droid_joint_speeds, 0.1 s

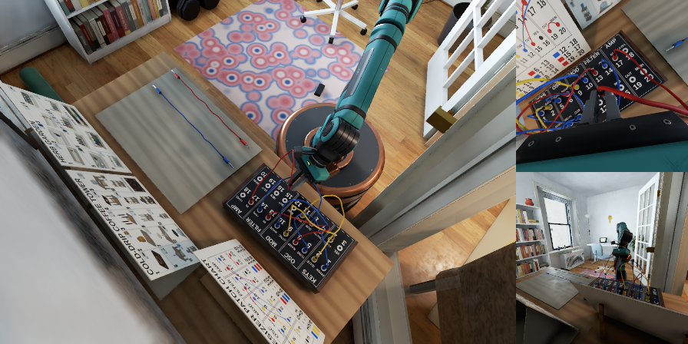R joints -11 -18 121 -23 50 -128, 574 33 196, 52 -20 -83, -48 -87 -9, 12. Base. Camera 1005 149 1113, -39 -23 -89, -60 79 6

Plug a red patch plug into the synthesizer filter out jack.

[0.02, 0.06, 0.19, -0.05, -0.22, -0.11, 1.00, 0.000, 0.000, 0.00]
